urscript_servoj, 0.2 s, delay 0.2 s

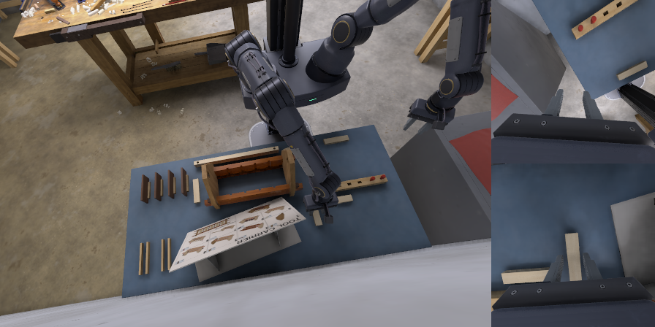R joints -14 78 0 60 -34 42 37, 625 -26 32, 17 0 -99, 0 -100 0, 38. L joints 22 25 3 105 -28 47 -35, 421 359 191, 0 0 -100, -58 -82 0, 38. Torso joints 590. Base. Camera 794 -241 947, -43 -3 -90, 15 98 -10
servoj([-0.2376, 1.3601, 0.0016, 1.0454, -0.5913, 0.7318, 0.6486]) # right
rq_move(167) # right
servoj([0.3875, 0.4370, 0.0562, 1.8335, -0.4947, 0.8165, -0.6191]) # left
rq_move(167) # left
set_torso([0.590])
set_base([0.000, 0.000, 0.0000])

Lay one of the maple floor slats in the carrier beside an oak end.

servoj([-0.2250, 1.4024, -0.0002, 1.0094, -0.5936, 0.7206, 0.6325]) # right
set_base([0.000, 0.000, 0.0001])
